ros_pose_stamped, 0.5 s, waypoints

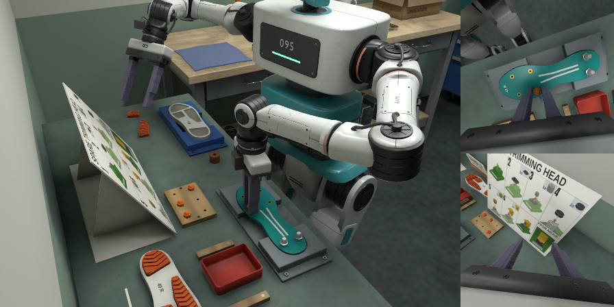R 437 -301 193, 54 19 -82, 34 -94 0, 76. L 364 120 44, 0 0 -100, 38 93 0, 25. Base. Camera 873 688 702, -51 -65 -55, -78 62 -1
right_pose: {position: {x: 0.4366, y: -0.3013, z: 0.1928}, orientation: {x: -0.939, y: -0.167, z: -0.296, w: 0.051}}
right_gripper: {position: 0.0763}
left_pose: {position: {x: 0.3643, y: 0.1196, z: 0.0438}, orientation: {x: -0.193, y: -0.981, z: 0.000, w: 0.001}}
left_gripper: {position: 0.0253}
base: {forward: 0.0000, left: 0.0000, turn_left: 0.000}

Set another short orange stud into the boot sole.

right_pose: {position: {x: 0.4369, y: -0.3016, z: 0.1928}, orientation: {x: -0.939, y: -0.173, z: -0.293, w: 0.052}}
left_pose: {position: {x: 0.3787, y: 0.0779, z: 0.0750}, orientation: {x: 0.148, y: -0.989, z: 0.001, w: 0.000}}
left_gripper: {position: 0.0303}
base: {forward: -0.0006, left: 0.0000, turn_left: 0.000}
